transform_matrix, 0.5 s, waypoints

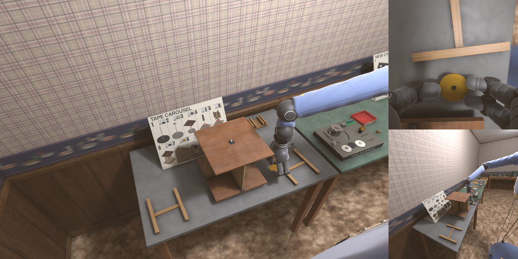R 679 -85 48, 0 1 -100, -100 -9 0, 36, tips 0 -31 158, 15 28 160, -15 27 160. Base. Camera 30 354 1017, 73 -6 -68, -16 -98 -8
matrix: 0.086 -0.996 0.003 0.679 -0.996 -0.086 0.005 -0.085 -0.005 -0.003 -1.000 0.048; gripper: 0.036; thumb: 0.000 -0.031 0.158; index: 0.015 0.028 0.160; middle: -0.015 0.027 0.160
base: 0.000 0.000 0.000

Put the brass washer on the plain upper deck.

matrix: 0.086 -0.996 -0.002 0.670 -0.996 -0.086 0.003 -0.093 -0.003 0.002 -1.000 0.069; gripper: 0.021; thumb: 0.000 -0.029 0.158; index: 0.015 0.025 0.160; middle: -0.015 0.026 0.159
